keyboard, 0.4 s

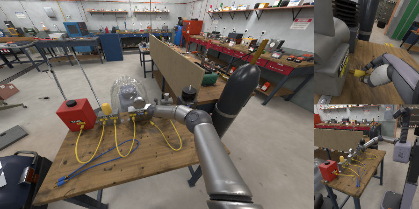R 84 558 544, 7 83 56, 99 1 -14, 3, tips 8 29 104, 14 51 106, 6 38 52, -8 36 47. Base. Camera 615, 0 64 77, 100 0 0

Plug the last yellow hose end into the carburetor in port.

> s1 x3
